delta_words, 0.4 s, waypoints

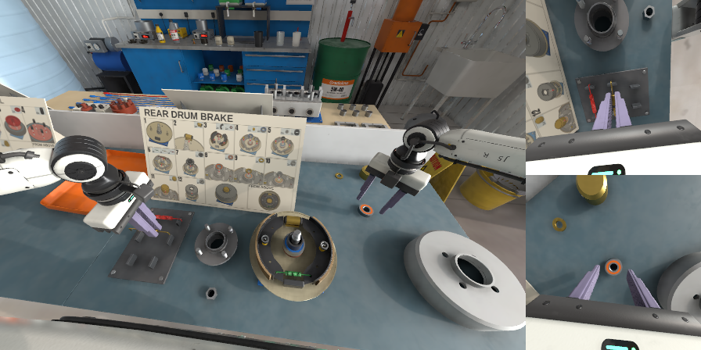R 356 481 326, 0 100 0, 69 0 -72, 64. L -298 451 217, 0 100 0, -11 0 -99, 9. Base. Head 6 47. Camera 537, 0 73 68, 100 0 0

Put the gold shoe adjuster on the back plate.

R right 0 L right 124 up 66 near 27 tipaway 0 close 9 B500500500
